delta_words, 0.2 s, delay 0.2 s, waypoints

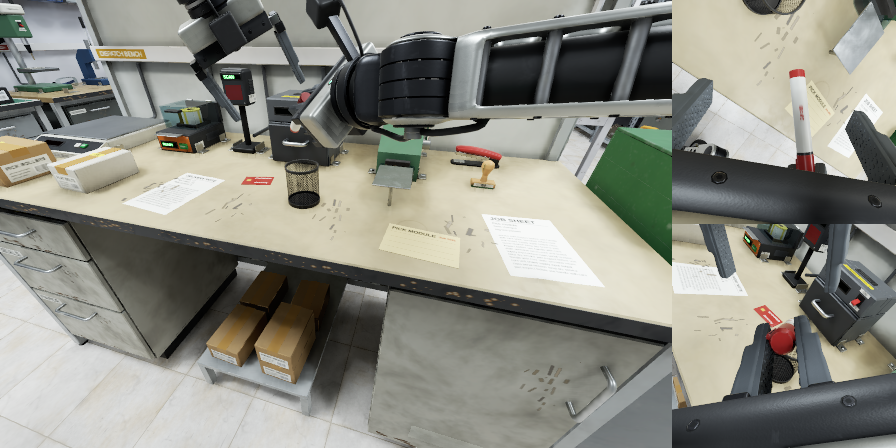R -46 77 423, -54 22 81, 59 -59 56, 18. L -113 71 483, 37 88 28, 87 -44 23, 110. Camera 346, 0 56 83, 100 0 0

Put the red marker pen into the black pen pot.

R right 31 up 7 near 2 tipnear 13 cw 9 tipleft 3 close 18 L left 6 down 28 away 11 tipaway 15 cw 8 tipleft 5
